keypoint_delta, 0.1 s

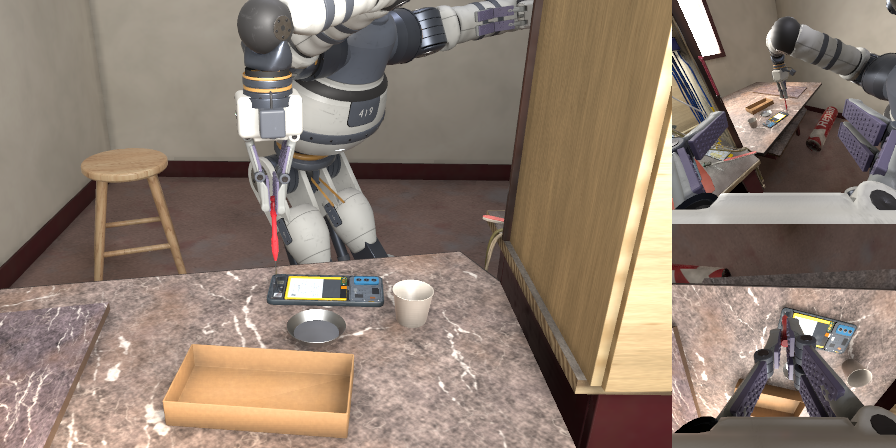R -86 327 798, 0 100 0, 98 0 21, 5. L 312 133 1179, -75 7 -66, -65 16 75, 120. Camera 461, 0 42 91, 100 -1 0

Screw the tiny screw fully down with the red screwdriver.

R501500500502499484497499513 L500500500
